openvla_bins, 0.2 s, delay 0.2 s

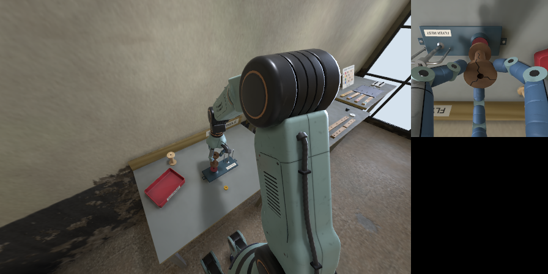R 50 93 725, 0 72 69, -100 3 -3, 42, tips 0 -28 146, 26 15 146, -25 14 146. Base. Head -32 43. Camera 735, 0 -73 -68

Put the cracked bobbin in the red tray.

128 110 110 128 128 128 50 128 128 128 128 128 128 128 128 128 128 128 128 128 128
